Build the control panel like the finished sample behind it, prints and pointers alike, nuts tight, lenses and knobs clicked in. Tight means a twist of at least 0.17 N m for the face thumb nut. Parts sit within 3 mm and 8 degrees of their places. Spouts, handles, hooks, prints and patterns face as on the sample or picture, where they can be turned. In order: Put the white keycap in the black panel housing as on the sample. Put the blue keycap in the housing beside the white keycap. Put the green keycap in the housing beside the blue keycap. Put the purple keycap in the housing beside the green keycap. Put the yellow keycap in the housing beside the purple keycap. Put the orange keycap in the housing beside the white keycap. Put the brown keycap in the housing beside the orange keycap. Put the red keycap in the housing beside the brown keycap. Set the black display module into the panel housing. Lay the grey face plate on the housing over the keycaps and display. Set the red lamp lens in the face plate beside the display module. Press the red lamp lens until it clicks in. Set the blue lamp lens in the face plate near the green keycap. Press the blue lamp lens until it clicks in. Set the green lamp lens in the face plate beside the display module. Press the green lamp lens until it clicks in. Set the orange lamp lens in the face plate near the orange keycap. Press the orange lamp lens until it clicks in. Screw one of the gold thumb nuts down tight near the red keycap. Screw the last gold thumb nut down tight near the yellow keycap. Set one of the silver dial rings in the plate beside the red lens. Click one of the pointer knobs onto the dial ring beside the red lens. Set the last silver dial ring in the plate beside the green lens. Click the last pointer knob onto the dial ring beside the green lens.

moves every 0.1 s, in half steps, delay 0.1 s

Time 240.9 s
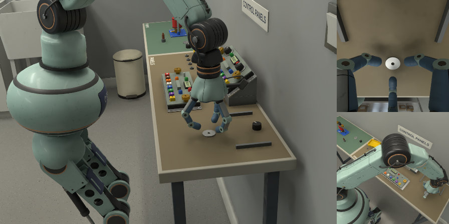C525 R519630491499600500459500409049t500467634i528517634m472516634e473509536

R496524499
R498516500
hold
R500504500500498500500
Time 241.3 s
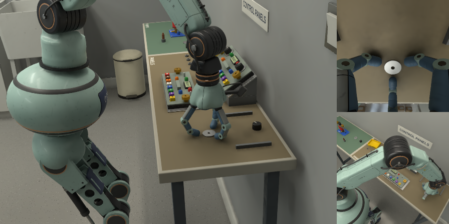C525 R519633491500600500460500408049t500467634i528516634m472516634e473511535

hold
hold
Rt500505499i496497499m504498499
hold
Rm504498499
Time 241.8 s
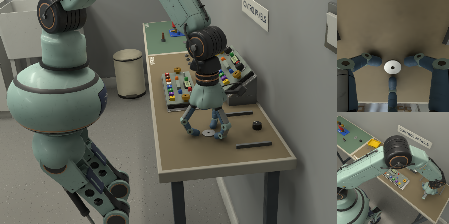C525 R519633491500600500461500408045t500470633i527515633m473515633e473511535

Ri495497500m505498500
Rt500507500m504498500
Ri496498500m504498500
Rt500505500i496498500m504498500
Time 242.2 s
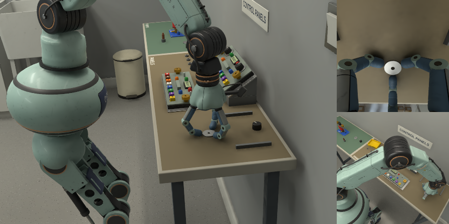C525 R519633491500600500461500408034t500475633i522512633m478513632e473511535

Rt500502500i496498500m504498500
Rt500498500i499500500m500499500
Rt500500499i497498498m503498498
R502500500t500501498i496498497m504497497
R502496500t500503499i495497498m505497498
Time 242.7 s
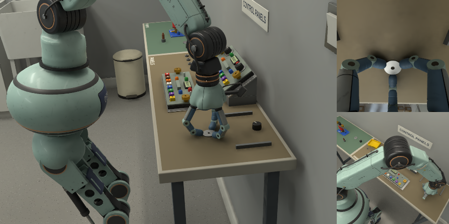C525 R519633491499600500461500408030t500477632i519511632m480511632e474511535

R500490500t500503499
R500482500t500504498i496497498
R500478500i495497497m505497497
R500480500t500505497i494496496m506497496
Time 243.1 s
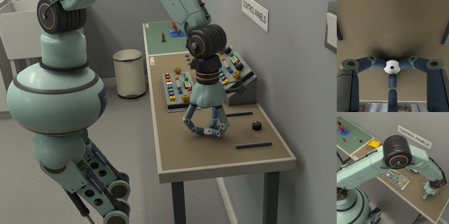C525 R519630491500600500461500408029t500477632i519511632m480511633e473509536

R500484500m507496496
Rt500506497i493495495m508496495
hold
Rt500507497i492494495m509495495
